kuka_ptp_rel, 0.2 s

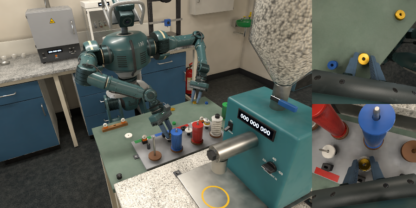R joints 94 16 -114 86 -109 46 51, 567 7 59, 43 25 -87, 51 -86 0, 29. L joints 94 105 -124 128 -88 43 -45, 291 333 17, 26 -43 -87, -86 -51 -1, 28. Torso joints 410. Base. Camera 1327 -368 709, -80 33 -50, 41 91 -5

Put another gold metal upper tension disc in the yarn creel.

R: PTP_REL {A1 -0.10, A2 -0.04, A3 -0.03, A4 -0.01, A5 -0.15, A6 -0.04, A7 0.11}
R: GRIP(0.0)
L: GRIP(0.0)
